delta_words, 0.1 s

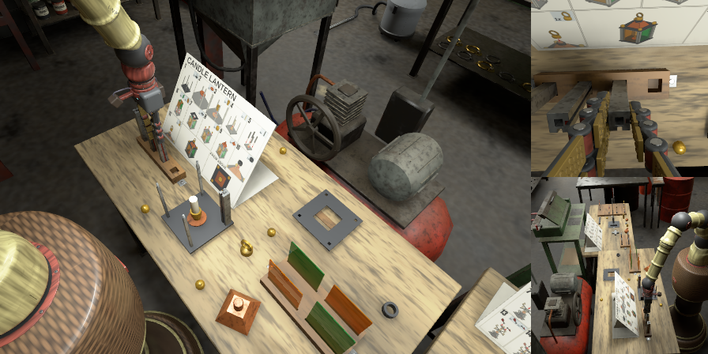R -284 720 703, 0 100 -1, 67 0 -74, 21. Camera 863, 5 79 61, 100 -6 0

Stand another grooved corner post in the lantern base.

R right 1 up 23 close 9
